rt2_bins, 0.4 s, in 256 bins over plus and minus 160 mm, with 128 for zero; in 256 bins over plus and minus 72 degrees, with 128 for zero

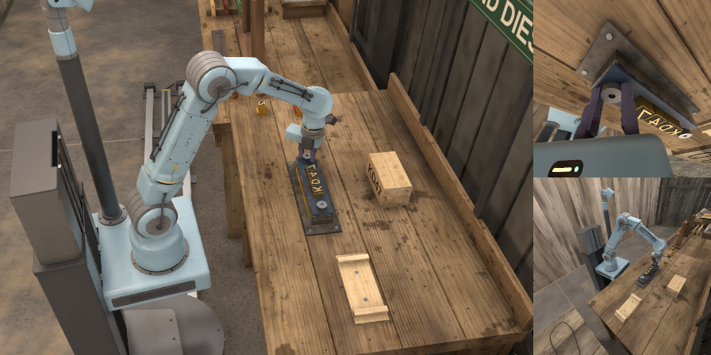R 536 81 68, 0 -1 -100, 72 -70 0, 25. Base. Camera 81 -1012 1084, 21 70 -68, 96 -28 0

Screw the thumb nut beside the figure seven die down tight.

0 127 128 128 128 128 128 127 128 128 128
